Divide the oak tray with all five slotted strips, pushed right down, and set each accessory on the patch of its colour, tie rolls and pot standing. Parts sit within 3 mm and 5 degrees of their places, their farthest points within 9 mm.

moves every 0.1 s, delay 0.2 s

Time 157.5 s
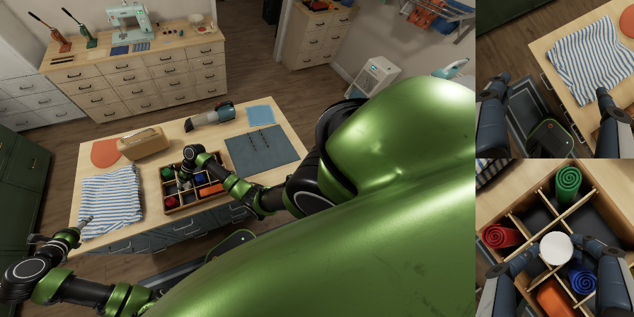C560 R428704339461591510523499597042t500471645i512530646m488531646e521650296 L351669266452586515528499596126t500575645i512426647m488426647e450654217 E466560

R501516499
R500512499
R500508499
R500505499
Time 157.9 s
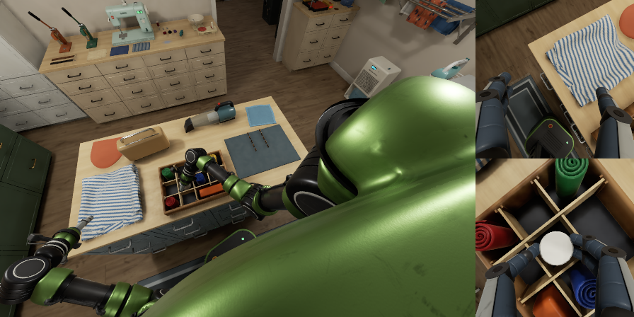C560 R428711339461591510523499597042t500471645i512530646m488531646e520650296 L351669266452586515528499596126t500575645i512426647m488426647e450654217 E466560

R500503499
hold
hold
Rt500508498i500494499m500493499
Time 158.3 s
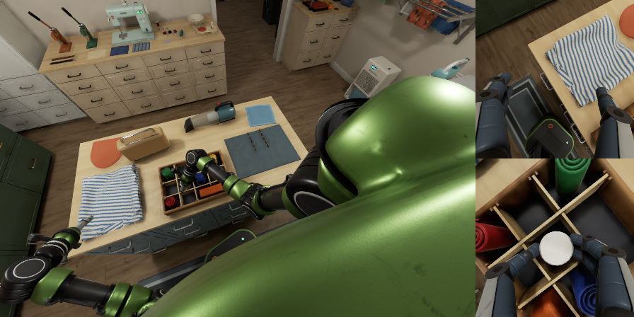C560 R428714339461591510523499597042t500471645i512530646m488531646e520650296 L351669266452586515528499596126t500575645i512426647m488426647e450654217 E466560

R500500499t500503500i500498500m500498500
Rt500499500i500501500m500501500
R500498499t500498500i500502500m500502500
R500492499t500497500i500503500m500503500
R501483499t500496500i500504500m500504500
R505470500500502500500t500487500i500511500m500511500
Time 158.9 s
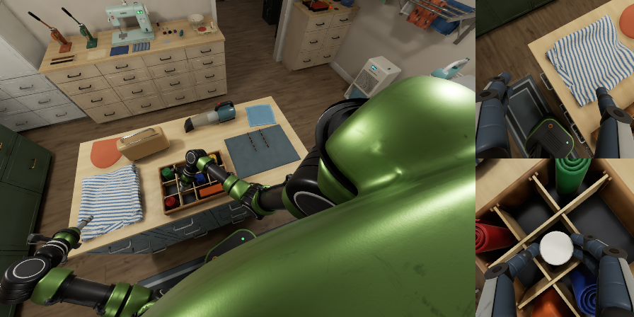C560 R428713339461591510523499597047t500469645i512532647m488533647e520650296 L351669266452586515528499596126t500575645i512426647m488426647e450654217 E466560

R512460502500504500500t500482500i500516500m500516500
R527457505500511500500t500485500
R542460508500517499500
R555467511499522499500
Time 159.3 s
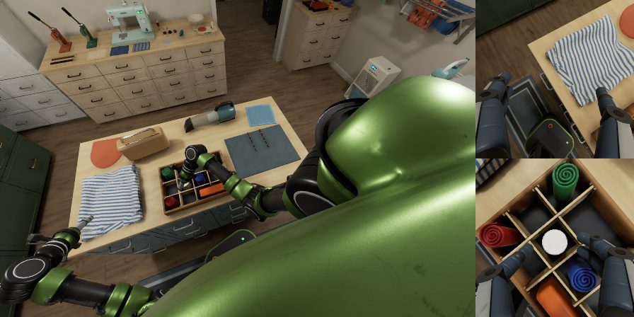C560 R430701340461591511526499597074t500454645i512545647m488545647e522651295 L351669266452586515528499596126t500575645i512426647m488426647e450654217 E466560

R561473512499524499500
R564479513499526499500
R564482513499526499500
R562484513499525499500
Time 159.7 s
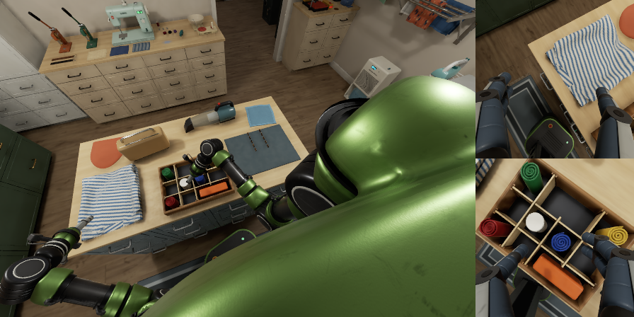C560 R450689344466592520551500586083t500449645i512549647m488550647e534653286 L351669266452586515528499596126t500575645i512426647m488426647e450654217 E466560

R558486512499524499500
R547489510500520499500
R534493507500515499500
R519497503500508499500
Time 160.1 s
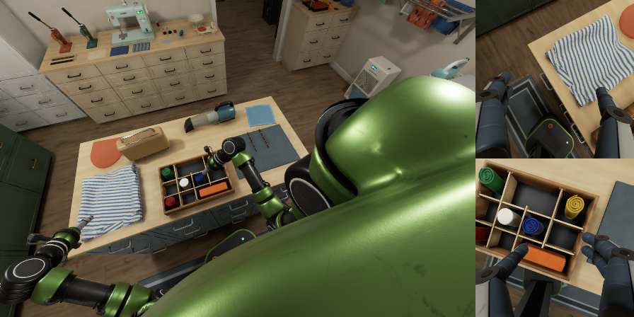C560 R472683350474592528575501567083t500449645i512550647m488550647e543654275 L351669266452586515528499596126t500575645i512426647m488426647e450654217 E466560

R508499501
hold
hold
hold
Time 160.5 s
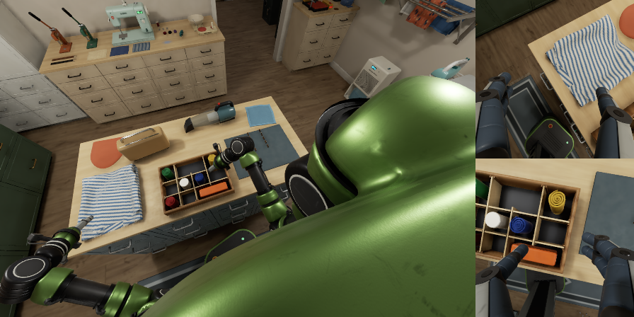C560 R478682351477593530581501559083t500449645i512550647m488550647e545653271 L351669266452586515528499596126t500575645i512426647m488426647e449654217 E466560

hold
hold
hold
hold
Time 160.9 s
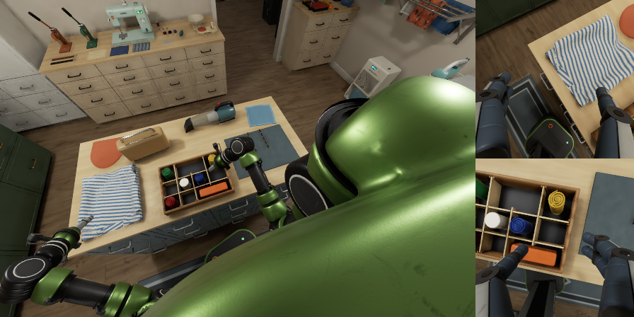C560 R479682351478593530581500559083t500449645i512550647m488550647e545653271 L351669266452586515528499596126t500575645i512426647m488426647e450654217 E466560

hold
hold
hold
hold
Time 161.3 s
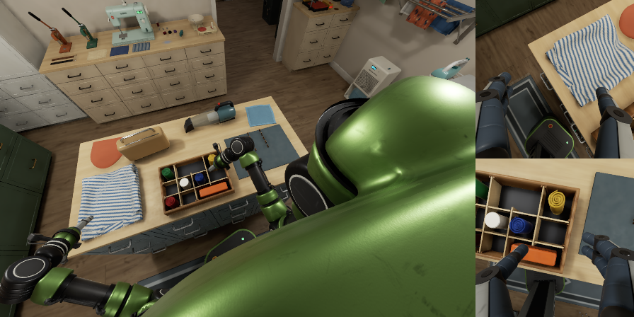C560 R478682351478593530581500559083t500449645i512550647m488550647e545653271 L351669266452586515528499596126t500575645i512426647m488426647e450654217 E466560

done
